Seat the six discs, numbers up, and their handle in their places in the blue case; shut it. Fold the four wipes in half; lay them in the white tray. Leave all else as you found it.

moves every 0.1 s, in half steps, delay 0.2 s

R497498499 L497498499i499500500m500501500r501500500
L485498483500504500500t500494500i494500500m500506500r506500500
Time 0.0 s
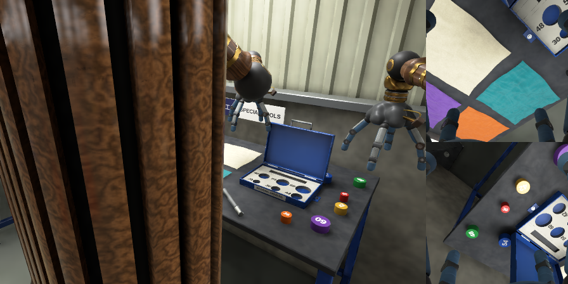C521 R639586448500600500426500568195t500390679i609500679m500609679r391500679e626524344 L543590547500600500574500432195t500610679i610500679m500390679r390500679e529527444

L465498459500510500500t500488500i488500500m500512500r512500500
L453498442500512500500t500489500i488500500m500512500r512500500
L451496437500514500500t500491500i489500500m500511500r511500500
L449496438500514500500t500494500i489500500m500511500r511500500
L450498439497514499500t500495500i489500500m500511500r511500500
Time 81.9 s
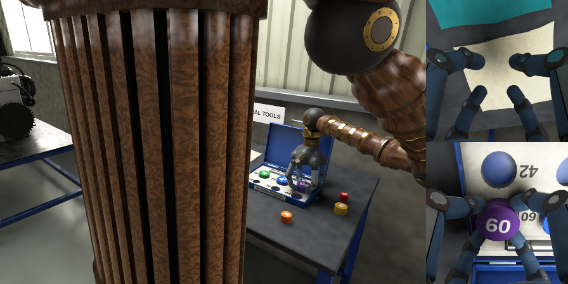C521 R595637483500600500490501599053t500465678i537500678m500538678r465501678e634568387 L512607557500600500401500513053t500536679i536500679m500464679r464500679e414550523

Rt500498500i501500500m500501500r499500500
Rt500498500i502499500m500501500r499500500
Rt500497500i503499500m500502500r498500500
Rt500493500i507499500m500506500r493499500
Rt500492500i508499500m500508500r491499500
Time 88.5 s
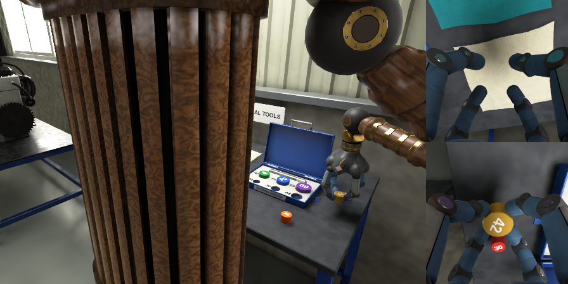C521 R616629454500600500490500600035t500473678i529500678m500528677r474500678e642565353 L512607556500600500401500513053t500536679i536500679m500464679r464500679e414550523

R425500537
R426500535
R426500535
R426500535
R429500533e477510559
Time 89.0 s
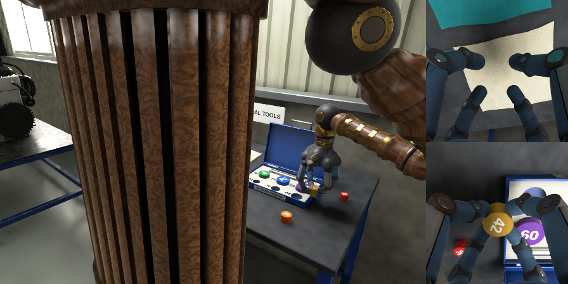C521 R596629465500600499490501599035t500473678i529500678m500528677r474500678e638569368 L512607557500600500401500513053t500536679i536500679m500464679r464500679e414550523

R456508520
R487514506
R501518497
R502518495
R500510496
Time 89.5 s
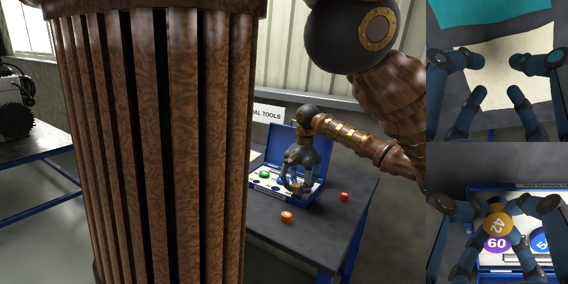C521 R585631471500600499490501599035t500474678i529500678m500528677r474500678e633572380 L512607557500600500401500513053t500536679i536500679m500464679r464500679e414550523

hold
hold
R501500497
R501504497
R499504498
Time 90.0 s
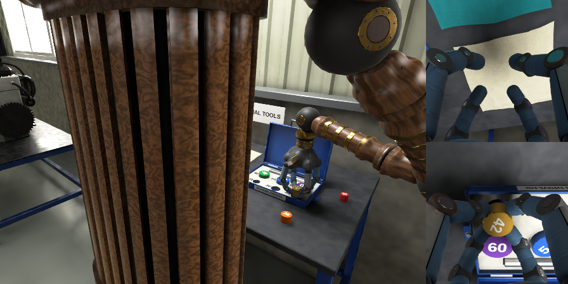C521 R585633471500600500490500599035t500474678i529500678m500528677r474500678e633573379 L512607557500600500401500513053t500536679i536500679m500464679r464500679e414550523

R499504498
R499504498
R501506497
R501506497
R501506497
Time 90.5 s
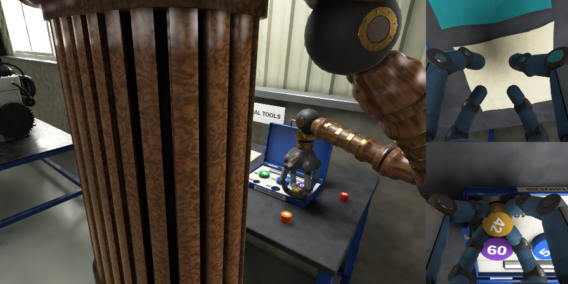C521 R584635471500600500490500599035t500474678i529500678m500528677r474500678e632573379 L512607556500600500401500513053t500536679i536500679m500464679r464500679e414550523

R501504497
R500504496
hold
R501500497
hold
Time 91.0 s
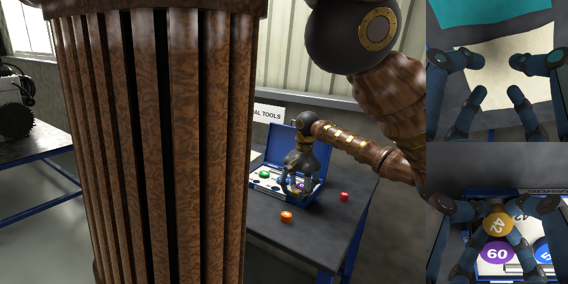C521 R585637471500600500490500599035t500474677i529500678m500528677r474500678e632574378 L512607557500600500401500513053t500536679i536500679m500464679r464500679e414550523

hold
Rt500512494i481501491m499482491r518500491
Rt500501500i499500500m500499500r501500500
Rt500499500i501500500m500501500r499500500
Rt500498500i501500500m500501500r499500500
Rt500498499i502500499m500501499r498500499
Rt500498500i502500500m500502500r498500500
Rt500495500i505500500m500505500r492500500
Rt500493501i507500501m500507501r491500501
Rt500492501i507500501m500507501r491499501
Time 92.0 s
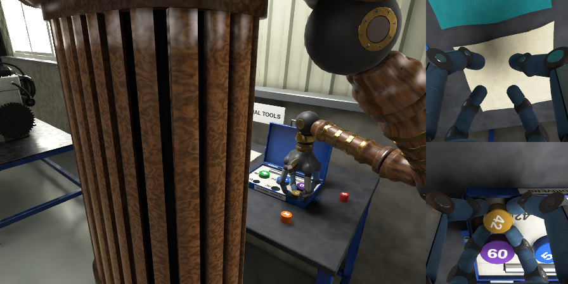C521 R585637471500600500490500599041t500470678i531500678m500531678r471500678e632574378 L512607556500600500401500513053t500536679i536500679m500464679r464500679e414550523

Rt500494501i506499501m499506501r493499501
Ri506499501m499505501
R498500496t500499500i501499500m499500500r499500500
Rt500505498i492499497m500491497r509500497
Rt500511496i483499494m500482493r519500493
Rt500517493i476499489m500475488r526500488
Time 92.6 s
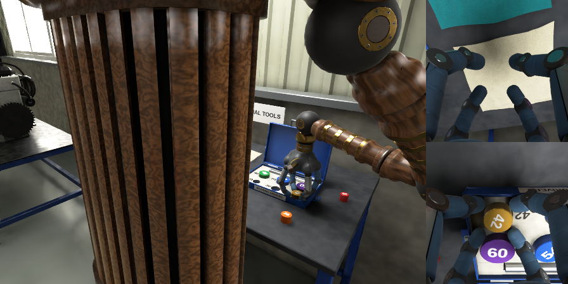C521 R585637471500600500490500599054t500464678i536501678m500538678r462500678e632574378 L512607557500600500401500513053t500536679i536500679m500464679r464500679e414550523

Rt500511495i484500492m500483492r517500492
Rt500503499i493501497m500493497r507501497
R501490497t500501500i496500499m500497499r503500499
R501478497t500500499i499500500m500499500r501500500
R501468497t500500499i501500500m500501500r499500500
